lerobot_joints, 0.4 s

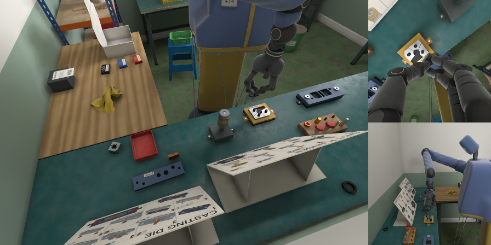R joints 111 8 -106 133 -69 9 -33, 444 63 149, -2 -6 -100, -41 -91 6, 0, tips 0 -10 176, 15 14 178, -15 1 174. Torso joints 696. Base. Camera 1044 -218 721, -60 -5 -80, -1 100 -5
{"j1.pos": 110.9, "j2.pos": 8.3, "j3.pos": -106.3, "j4.pos": 132.9, "j5.pos": -69.0, "j6.pos": 9.4, "j7.pos": -33.2, "grip.pos": 0, "thumb_x.pos": 0.0, "thumb_y.pos": -10.1, "thumb_z.pos": 175.6, "index_x.pos": 15.2, "index_y.pos": 13.6, "index_z.pos": 178.5, "middle_x.pos": -15.2, "middle_y.pos": 1.4, "middle_z.pos": 173.9, "t1.pos": 696.0, "forward.pos": 0.0, "left.pos": 0.0, "turn_left.pos": 0.0}

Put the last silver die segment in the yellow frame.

{"j1.pos": 105.9, "j2.pos": 0.8, "j3.pos": -108.7, "j4.pos": 127.6, "j5.pos": -67.8, "j6.pos": 4.3, "j7.pos": -31.4, "grip.pos": 0, "thumb_x.pos": 0.0, "thumb_y.pos": 6.6, "thumb_z.pos": 167.6, "index_x.pos": 15.2, "index_y.pos": -5.5, "index_z.pos": 170.3, "middle_x.pos": -15.2, "middle_y.pos": -3.6, "middle_z.pos": 171.6, "t1.pos": 696.1, "forward.pos": 0.0, "left.pos": 0.0, "turn_left.pos": 0.0}
